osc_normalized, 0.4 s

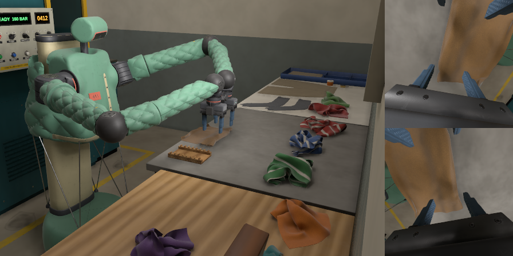R 775 56 860, 0 0 -100, 100 5 0, 68. L 769 181 859, -1 0 -100, -100 -5 1, 68. Base. Camera 1479 -1346 1393, -47 82 -32, 86 51 2

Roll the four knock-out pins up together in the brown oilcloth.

[0.001, 0.003, -0.057, 0.000, 0.000, 0.000, -0.24, -0.001, 0.003, -0.059, 0.000, 0.000, 0.000, -0.24, 0.000, 0.000, 0.000]
